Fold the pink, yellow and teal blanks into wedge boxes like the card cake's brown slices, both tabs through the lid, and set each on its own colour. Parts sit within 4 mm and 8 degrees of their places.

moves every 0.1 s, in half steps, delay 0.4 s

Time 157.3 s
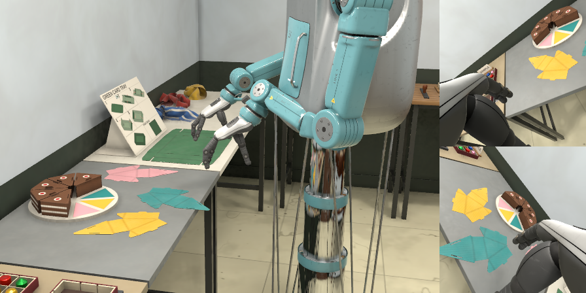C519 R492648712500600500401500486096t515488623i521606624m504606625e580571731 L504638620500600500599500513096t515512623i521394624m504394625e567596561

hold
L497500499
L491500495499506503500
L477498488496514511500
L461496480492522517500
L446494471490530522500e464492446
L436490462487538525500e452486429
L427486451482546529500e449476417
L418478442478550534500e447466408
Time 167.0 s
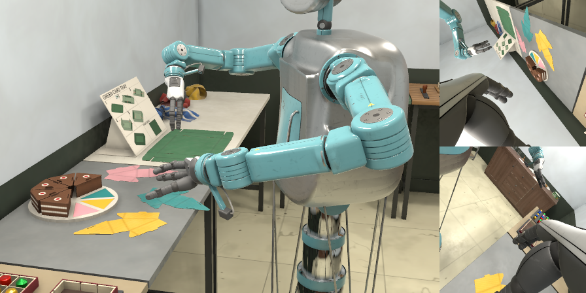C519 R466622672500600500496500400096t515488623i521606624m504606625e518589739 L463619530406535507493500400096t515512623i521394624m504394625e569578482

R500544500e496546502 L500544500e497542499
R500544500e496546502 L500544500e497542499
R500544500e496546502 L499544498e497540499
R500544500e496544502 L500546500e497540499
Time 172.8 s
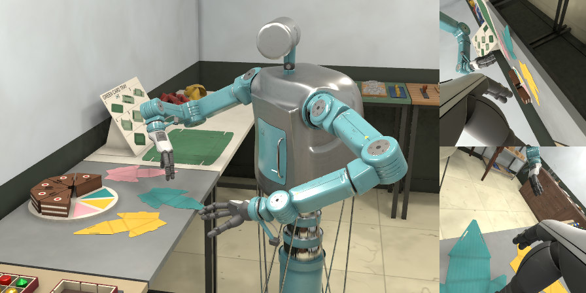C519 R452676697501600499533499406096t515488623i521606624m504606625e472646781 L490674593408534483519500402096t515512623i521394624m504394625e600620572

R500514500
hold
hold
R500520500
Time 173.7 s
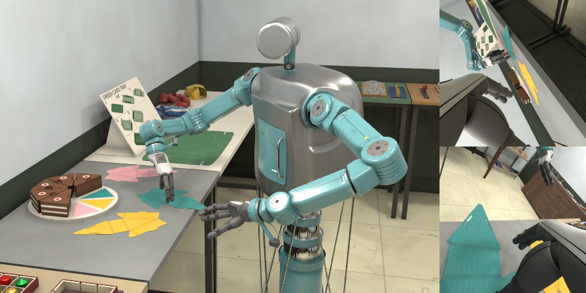C519 R452694694501600499534499406096t515488623i521606624m504606625e475654777 L490674593408535483519500402096t515512623i521394624m504394625e599621572

hold
hold
hold
hold
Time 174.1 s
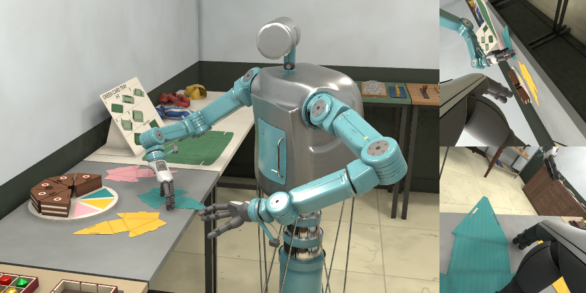C519 R452699694501600499534498406096t515488623i521606624m504606625e477656776 L490674593408535483519500402096t515512623i521394624m504394625e599621572

R511504500500494500500
R532504499500484500500
R553502497500474500500
R566504496502468499500
R570504496502466499500
R570504496502466499500t501502501
R571504498502464499500
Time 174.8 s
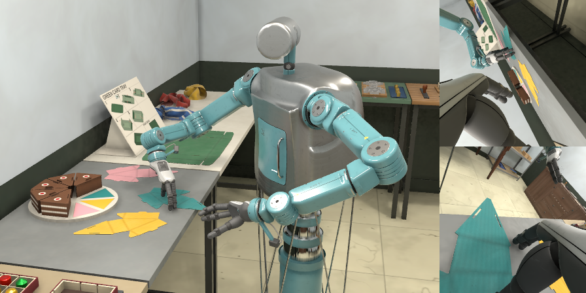C519 R454700694500600498539498408096t515487623i521606624m504607625e477656777 L490675593408535483519500402096t515512623i521394624m504394625e599621572

R571506498503464501500
R571504498503464501500
R569504498503464501500
R566504497502470499500
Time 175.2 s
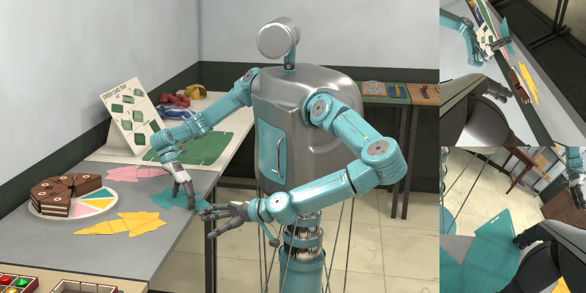C519 R468700693500600499559499419096t515487623i521606624m504607625e478657776 L490674593408535483519500402096t515512623i521394624m504394625e599621572

R562504493502480499500t501503501
R547502493499490498500
R523502497499496498500
Rt501504501
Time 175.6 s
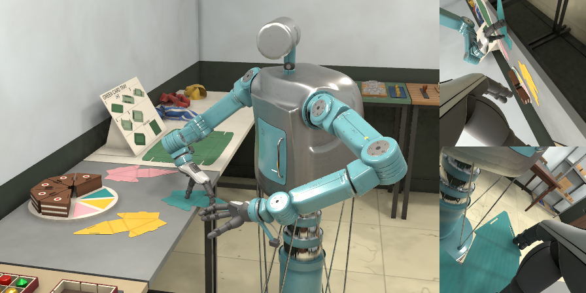C519 R483700693499600500578501437096t515487623i521606624m504607625e478659773 L490675593408535483519500402096t515512623i521394624m504394625e599621572

hold
hold
R500500500495504493500t501505502
R495500498488510481500
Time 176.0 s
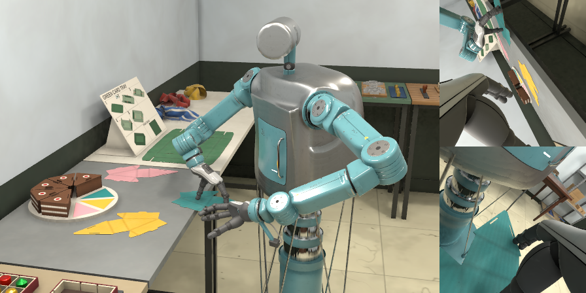C519 R492700692498600501583502445096t515486623i521606624m504606625e479661771 L490674593408535483519500402096t515512623i521394624m504394625e599621572

R489502496486518478500
R484508494488528483500t501506502
R483512492492536486500
R483514492493538488500t501507502
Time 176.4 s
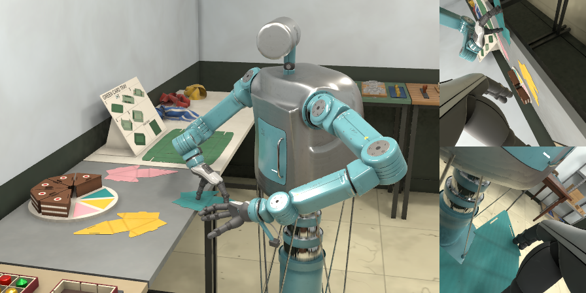C519 R492700692500600500583500444096t515487622i521606624m504607625e480661771 L490675593408535483519500402096t515512623i521394624m504394625e599621572

R484512494492538486500
R485512496492536486500
R486514497491536484500t502508502
R486514497491538484500
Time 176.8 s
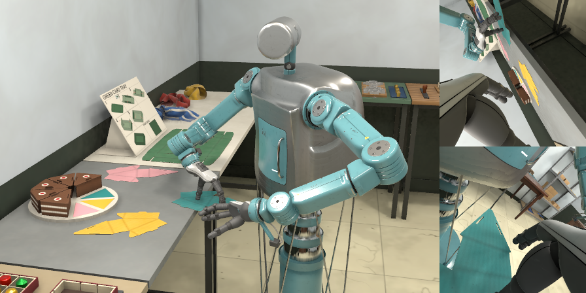C519 R490698690509599492573488433096t516486622i521606624m504607625e482662776 L490674593408534483519500402096t515512623i521394624m504394625e599621572

R487514499493538483500t503508503
R487516499491538484500
R485516500491538484500t504507502
R486516502491538484500t505507502
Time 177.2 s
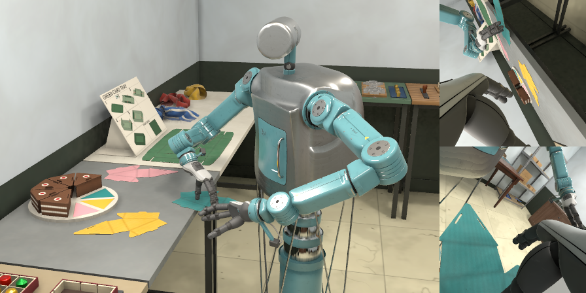C519 R486697687512598486549482415096t514486622i521606624m504607625e485663781 L490675593408534483519500402096t515512623i521394624m504394625e599621572

R486516502492538486500
R488518503494536485500t507506502
R488518503494536485500t507504501
R487520506495538485500t507503501
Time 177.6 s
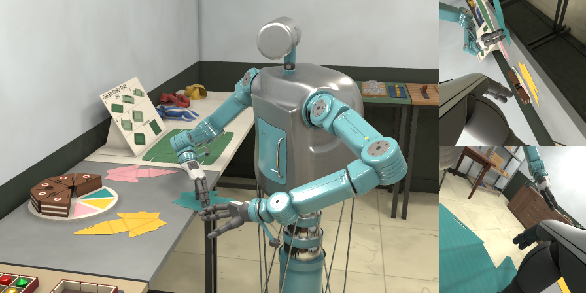C519 R482696687514597481523478405096t512488623i521606624m504606625e489664785 L490674593408534483519500402096t515512623i521394624m504394625e599621572

R488520507496538486500t506501500
R488520507495538489500t503499499
R489518505494530492500t499498499
Rt499499499
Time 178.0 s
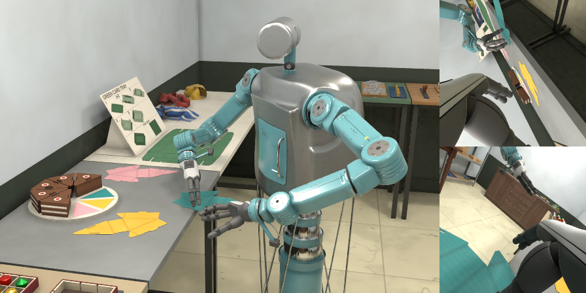C519 R479696687516596476496476403096t515492624i521606624m504607625e493665788 L490674593408534483519500402096t515512623i521394624m504394625e599621572

Rt496500499
R503516501496502500500t495501500
Rt494501500
hold
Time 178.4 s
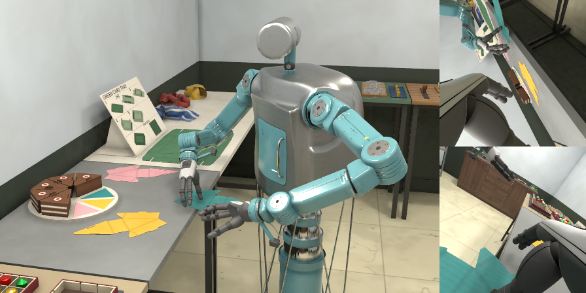C519 R475696688517595472470478407096t522492624i521606624m504606625e498667790 L490674593408534483519500402096t515512623i521394624m504394625e599621572

hold
Rt493501500
Rt492502500
Rt491502500
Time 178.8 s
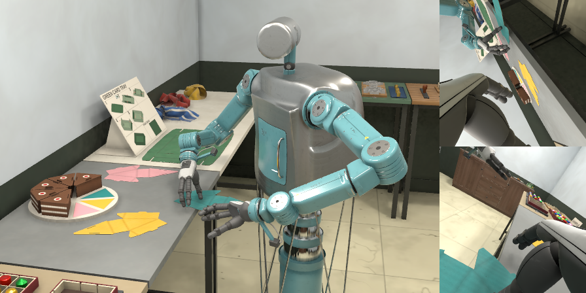C519 R475697688517594472468478408096t521492623i521606624m504606625e498667790 L490674593408534483519500402096t515512623i521394624m504394625e599621572

Rt490502500
Rt490502500
Rt489502500
hold
Rt489502500
Rt488502500
Rt488503499
Rt487503499
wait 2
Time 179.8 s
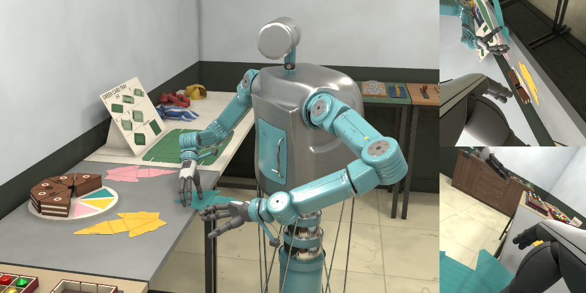C519 R476696687518594471467478408096t518492623i521606624m504606625e498668790 L490674593408534483519500402096t515512623i521394624m504394625e599621572

hold
R501518502
Rt496501500
Rt497501500
Rt498501500
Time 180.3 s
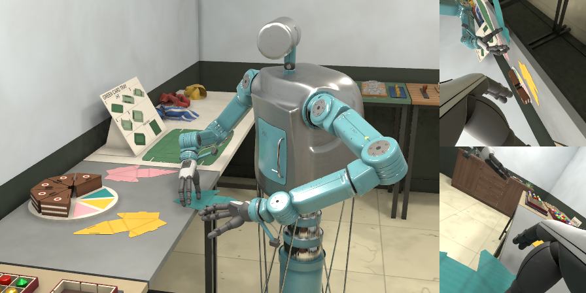C519 R476696687517594471467478408096t511493622i521606624m504606625e498667790 L490674593408534483519500402096t515512623i521394624m504394625e599621572

Rt499500500
Rt499500501
Rt500500501
Rt501500501
Rt501500500
Rt502500500
R503518501
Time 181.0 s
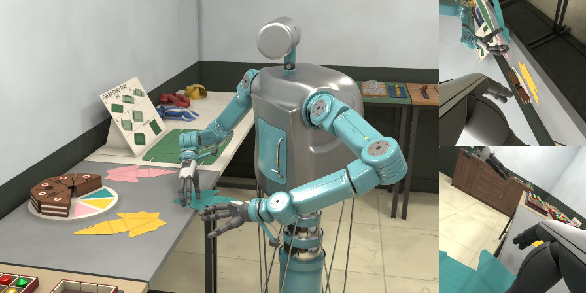C519 R475696688517594472467478408096t512493623i521606624m504606625e498667790 L490674593408534483519500402096t515512623i521394624m504394625e599621572

Rt502499500
Rt503499500
hold
hold
Rt503499500
Rt504499500
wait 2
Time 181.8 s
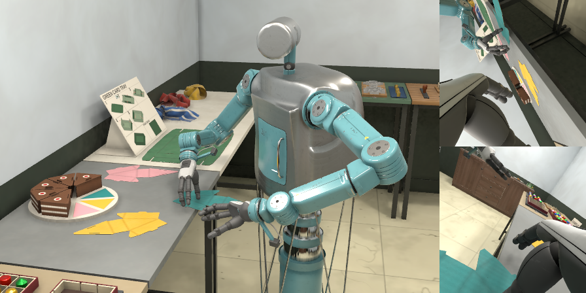C519 R475696688517594472468478408096t514493623i521606624m504606625e498667790 L490674593408534483519500402096t515512623i521394624m504394625e599621572

Rt504499500 Li500499500
Lt500505498i500494497m500497498
Rt505499500 Lt499512494i500488494m500490494
Lt499519489i500481488m500482489
Lt501520485i500480486m500481487
Rt505499500 Lt498513489m500488491
Lt500507493i500492492m500492493
Rt506499500
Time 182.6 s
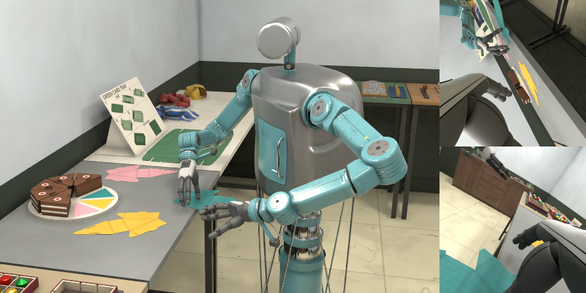C519 R475696688517594472468478408096t515493623i521606624m504606625e498667790 L490674593408535483519500402096t515519620i521390622m504388622e599621572

Li500498497m500497497
hold
hold
L509518526501506506500t500498501i500502502m500502502
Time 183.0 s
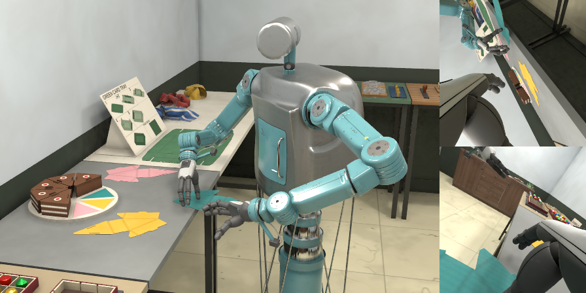C519 R475696688516595472468478408096t515493623i521606624m504606625e498667790 L490674593408535483519500402096t514535608i521372610m504373611e599621572

L517536554501512513500t500495505i500505505m500505505
L522548571500516515500t500496504
L525554578501518517500t500496504i500504504m500505504
Rt506499501 L530558583501520517500t500497503i500505504m500505504
L528558584501520517500t500497502
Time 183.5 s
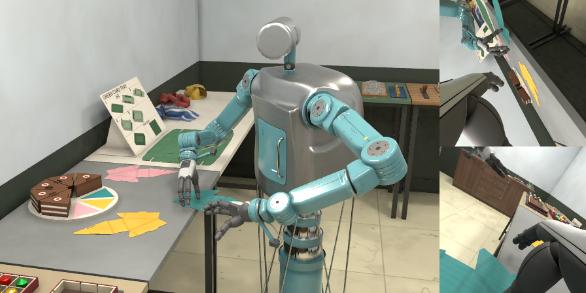C519 R475696688516595472468478408096t515493623i521606624m504606625e498667790 L490676595407533484517501401096t515536607i521371607m504370608e599621572

L528556584501518517500t500497502
Rt506499500 L528556584501518517500t500499500m500501500
L528556584501520517500t500497502i500504502m500503501
L525556583501520517500t500499500i500501500m500501500
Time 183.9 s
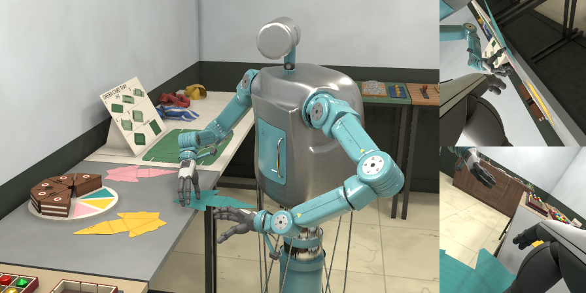C519 R475696688516595472468478408096t515493623i521606624m504606625e498667790 L495686612402521496504502400096t515531612i521376613m504376614e598632574

L525558583501518517500t500498501i500502501m500501501e478562536
L526556585501518517500t500500499i500498499m500499500
L518550588502518519500
L511544591503514516500
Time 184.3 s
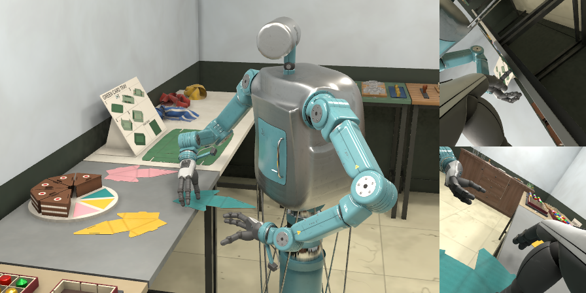C519 R475696688516595472468478408096t516493624i521606624m504606625e498667790 L501698631401508510490502401096t515529613i521380615m504379616e597646580

L498532597503510516500t500503499
L487522600503506516500
L477512602505502515500
L472506601504500514500
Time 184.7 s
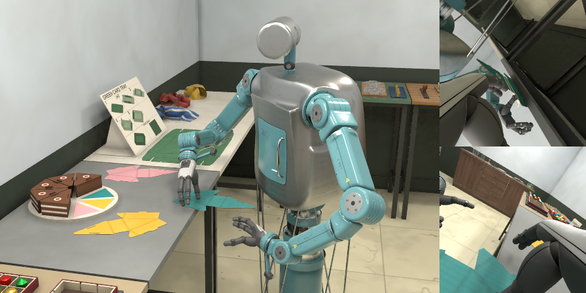C519 R475696688516595472468478408096t516493623i521606624m504606625e498667790 L506709649403494523476501403096t515524615i521380615m504379616e592660588

L470502596504500514500
L470498587501500513500e463534562
L467492575501500513500e464526553
L467488564500498511500e468520547
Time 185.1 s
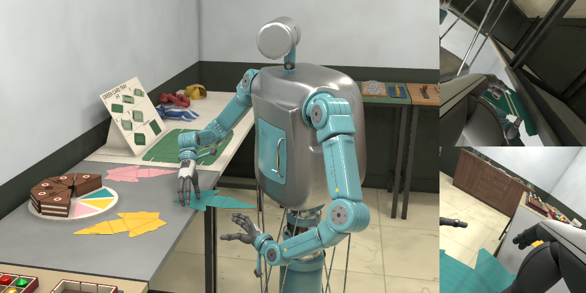C519 R475696688516595472468478408096t516493623i521606624m504606625e498667790 L503713671406482528472500404096t515527614i521380615m504379616e586673602

L469486555500498509500e474514542
L475488543500500509500
L484492524
hold
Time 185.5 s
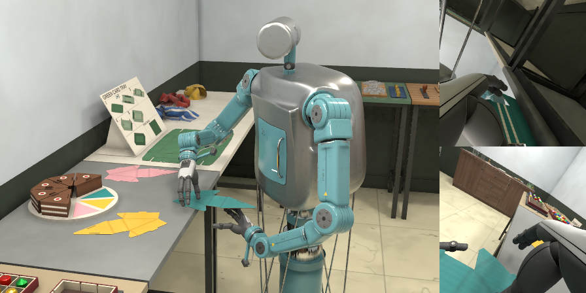C519 R475696688516595472468478408096t516493623i521606624m504606625e498667790 L497712689408471527472499404096t515527614i521380615m504379616e579681616

hold
L500500500
hold
hold
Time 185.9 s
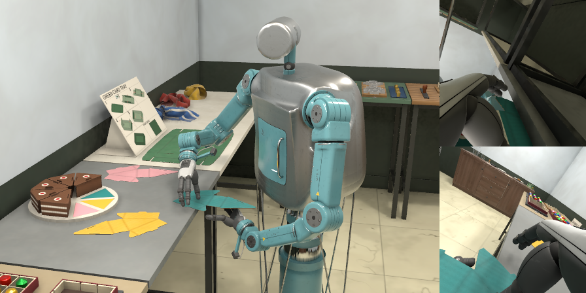C519 R475696688516595472468478408096t516493623i521606624m504606625e498667790 L492710698410466526473497404096t515527614i521380615m504379616e574683623

hold
L496482500
Rt506499499 L492464501
L492456501
L494458502
Rt507499500 L493462503
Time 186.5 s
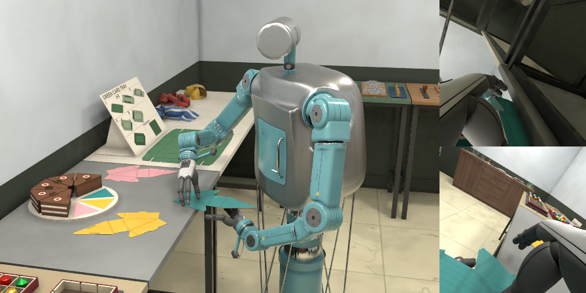C519 R475696688516595472468478408096t516493623i521606624m504606625e498667790 L491710699410466527473497404096t515527614i521380615m504379616e574683623

R506518499t506499500 L490466502
Rt502499500 L484472503502500499500t498500500m499500500
R504516500t498499500 L479480507504502498500
Rt496500500 L475494509508504499500t497500500
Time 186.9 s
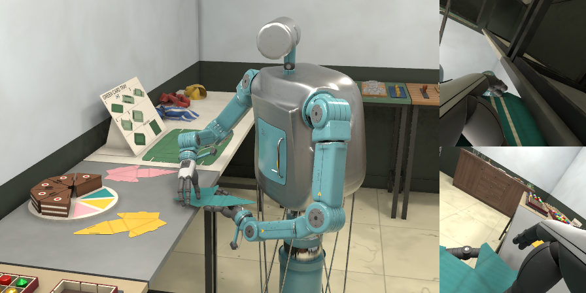C519 R475696688517595472468478408096t517493622i521606624m504606625e498667791 L490701699410466527473497404096t517527614i521380615m505379616e575682620

R503518501t494500500 L476506506510504498500
Rt492501500
Rt491500500 L496504502
Rt490501500 L515500495497498499500
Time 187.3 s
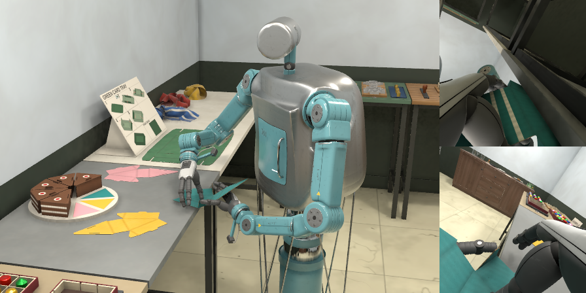C519 R475697688517594471468478408096t524492622i521606624m504606625e498667791 L487696700410466527472499404096t515528614i521378614m504379616e574681619

Rt491501500 L535498489495498498500t501499500
Rt490502500 L540512487496500491500
R500518500 L532532488497502484500t501500500
Rt490502500 L517544495497500477500t501501499
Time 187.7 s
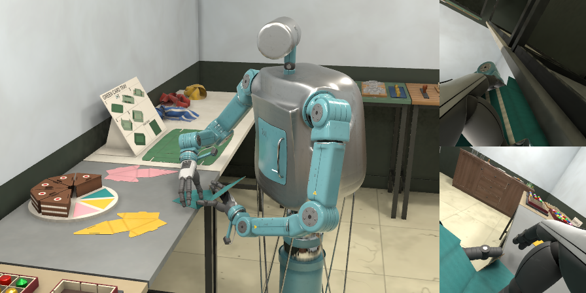C519 R475697688517594472467478408096t522492622i521606624m504606625e498667791 L485696700410465527471503404096t514528614i521379614m504379616e570682621

Rt489502500 L502544499495500474500
L490540502492500471500
Rt488502500 L478530505489500470500
R498516501t488502500 L469516509490500472500t499504498
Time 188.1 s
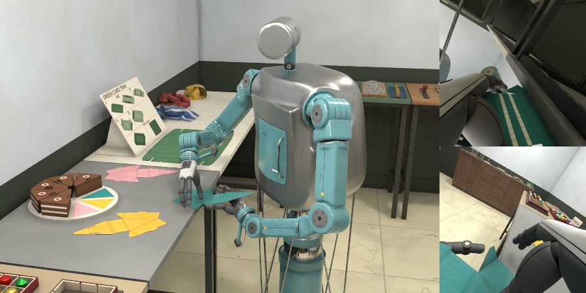C519 R476697688518594472467479408096t520492622i521606624m504606625e498667790 L493701698407474527471503404096t515527614i521379614m504379616e577681617

Rt487502500 L467504510493500473500
R498518501 L475490509
Rt487503499 L486478504
Rt486503499 L494472502499502498500
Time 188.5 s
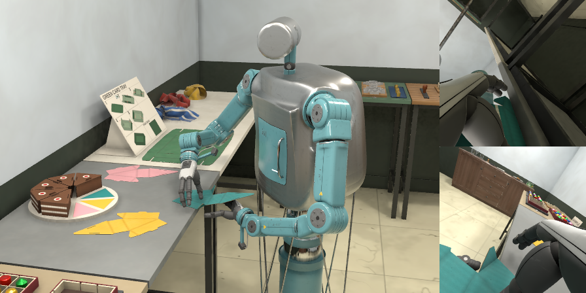C519 R476697688518594472467479408096t520491622i521606624m504606625e498667790 L491708699404492528472503404096t516523616i521379614m504379616e576680615

L496472500
R496516502t486503499 L496470500
L496470502
Rt486503499 L498470501
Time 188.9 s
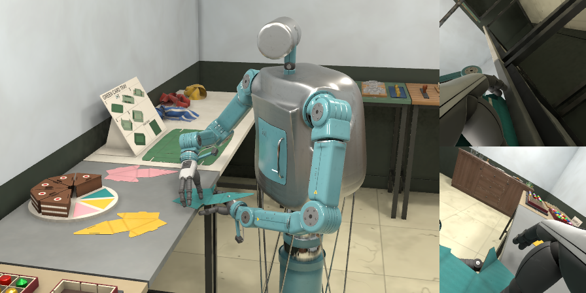C519 R476697687518594472467479408096t519491622i521606624m504606625e498668790 L486707700404505528472504404096t515525615i521379614m504379616e570679614

L498474501t501501500
Rt490502500 L497484499
Lm499501500
Rt491502500 Lt498500500
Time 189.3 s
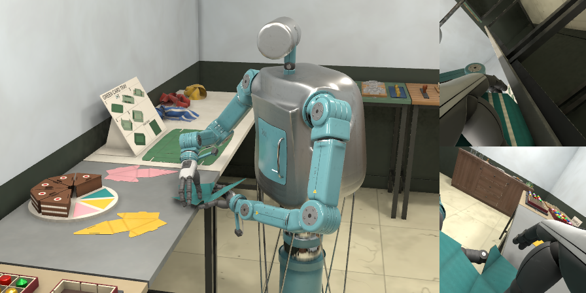C519 R476696688518594472466479408096t514492622i521606624m504606625e498668790 L486700700404505529472503404096t515527614i521379614m505378616e569678611

Rt492502500
Lt497499500
Rt493502499
Li500501501m500502501
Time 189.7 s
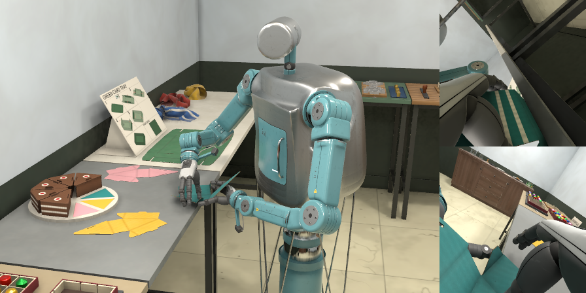C519 R476696687518594472467479408096t513492622i521606624m504606625e498668790 L486697700404505528472504404096t517528614i521379614m504378616e569677610

Rt494502500 L498500501t498500500i500507505m500507505
L500498500i500512508m500512508
L502498499t499497502i500505503m500502502
Rt494502500 L504500498t499494503i500501499m500498497
